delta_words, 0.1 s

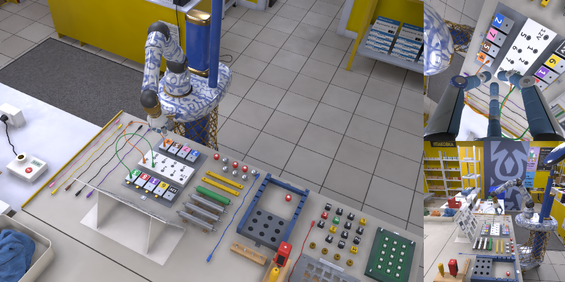R -169 1325 1315, 15 96 25, -49 30 -82, 14, tips 0 -15 146, 13 7 147, -13 8 146. Base. Camera 2382, 3 72 69, 100 -4 0

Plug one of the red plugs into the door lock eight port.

R right 0 tipaway 0 open 1t500499501i500501500m500500501 B500515500
